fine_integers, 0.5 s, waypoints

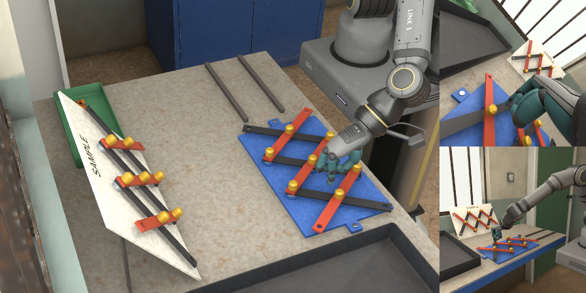R 397 405 62, 17 0 -98, 98 -2 17, 0, tips 18 37 67, 14 41 105, 5 37 62. Base. Camera 907 1035 830, -31 -68 -66, -92 40 2
39704,40451,6238,21472,21144,1901,0,1790,3723,6728,1437,4067,10474,525,3661,6248,0,0,0

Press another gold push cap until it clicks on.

44865,36533,5306,21479,21127,1895,0,1787,3736,6722,1422,4140,10499,488,3687,6201,-5,2,0
